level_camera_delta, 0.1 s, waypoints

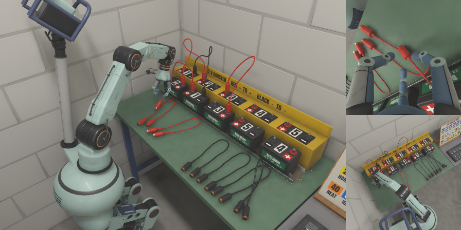R -128 857 1339, -25 93 -29, 59 38 71, 43, tips 0 -30 147, 26 15 147, -25 15 147. Base. Camera 949, -3 61 80, 100 5 0

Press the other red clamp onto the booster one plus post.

R499532492500500500501t500501500i500500500m500500500 B500500500
